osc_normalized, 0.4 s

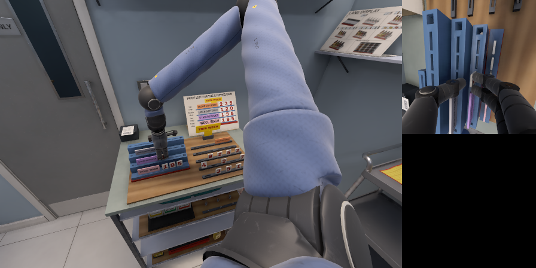R 669 -442 977, 28 -19 -94, -78 52 -34, 11, tips 0 -18 176, 15 16 178, -15 16 178. Base. Head -51 33. Camera 111 -77 1515, 52 -65 -55, -78 -62 0

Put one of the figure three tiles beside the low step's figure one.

[-0.105, -0.005, 0.114, 0.006, 0.021, 0.000, 0.82, 0.000, 0.000, 0.000, 0.000, 0.005, -0.006, 0.000, 0.011, 0.000, 0.000, 0.000, 0.000, 0.000, 0.000]
